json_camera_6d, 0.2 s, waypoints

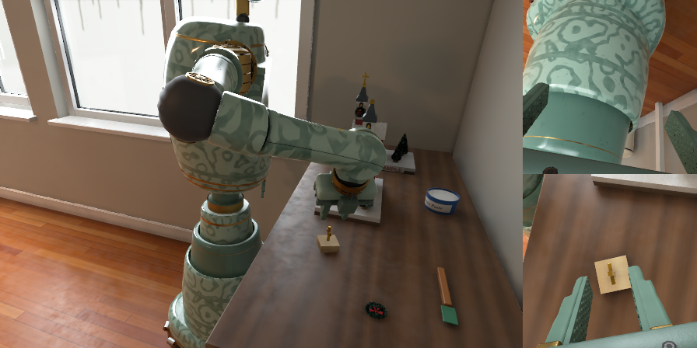R 160 87 739, -4 59 81, 100 -1 6, 35. L -56 91 1479, -7 98 -18, 100 6 -7, 110. Base. Camera 1323, 1 -91 -41
{"right": {"position": [0.160, 0.087, 0.739], "rotation": [-0.040, -0.808, 0.588, 0.998, -0.009, 0.056], "gripper": 0.035}, "left": {"position": [-0.056, 0.091, 1.479], "rotation": [0.061, 0.187, 0.980, 0.996, 0.058, -0.073], "gripper": 0.110}, "base": [0.000, 0.000, 0.000]}

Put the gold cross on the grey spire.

{"right": {"position": [0.157, 0.093, 0.735], "rotation": [-0.046, -0.800, 0.598, 0.998, -0.009, 0.064], "gripper": 0.035}, "left": {"position": [-0.056, 0.091, 1.479], "rotation": [0.061, 0.187, 0.980, 0.996, 0.058, -0.073], "gripper": 0.110}, "base": [0.000, 0.000, 0.000]}
